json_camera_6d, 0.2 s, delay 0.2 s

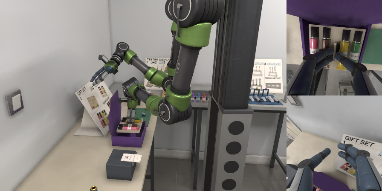R -258 -72 1259, -72 70 0, -31 -32 90, 18, tips 0 -18 146, 12 17 147, -12 17 147. L -64 140 1320, -7 94 35, 14 -33 93, 1, tips 0 9 145, 12 -9 146, -12 -9 146. Base. Camera 1531, -2 -94 -34
{"right": {"position": [-0.258, -0.072, 1.259], "rotation": [-0.623, -0.645, -0.443, -0.309, -0.318, 0.896], "gripper": 0.018, "thumb": [0.000, -0.018, 0.146], "index": [0.012, 0.017, 0.147], "middle": [-0.012, 0.017, 0.147]}, "left": {"position": [-0.064, 0.140, 1.320], "rotation": [-0.987, -0.115, 0.112, 0.145, -0.334, 0.932], "gripper": 0.001, "thumb": [0.000, 0.009, 0.145], "index": [0.012, -0.009, 0.146], "middle": [-0.012, -0.009, 0.146]}, "base": [0.000, 0.000, 0.000]}

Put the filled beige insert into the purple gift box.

{"right": {"position": [-0.258, -0.072, 1.259], "rotation": [-0.623, -0.644, -0.444, -0.309, -0.318, 0.896], "gripper": 0.018, "thumb": [0.000, -0.017, 0.145], "index": [0.012, 0.017, 0.147], "middle": [-0.012, 0.017, 0.147]}, "left": {"position": [-0.067, 0.192, 1.337], "rotation": [-0.987, -0.115, 0.112, 0.145, -0.334, 0.932], "gripper": 0.000, "thumb": [0.000, -0.004, 0.139], "index": [0.012, 0.002, 0.141], "middle": [-0.012, 0.002, 0.141]}, "base": [0.000, 0.000, 0.000]}
